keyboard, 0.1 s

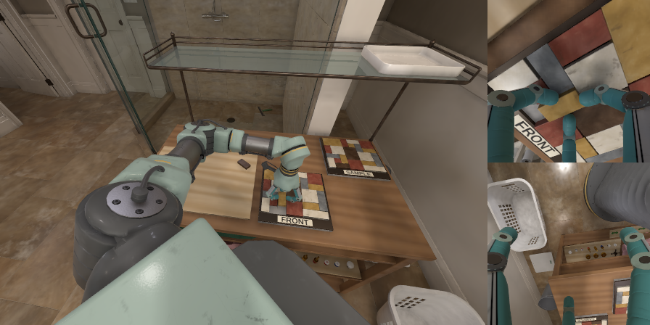R 430 388 -43, 0 100 0, -68 0 73, 142, tips 0 -82 147, 71 41 147, -71 41 147. L 146 598 399, 0 100 0, 14 0 99, 31, tips 0 23 132, 21 -11 133, -21 -11 133. Base. Head 47 46. Camera 623, 0 72 70, 100 0 0

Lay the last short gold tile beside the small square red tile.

L> x15
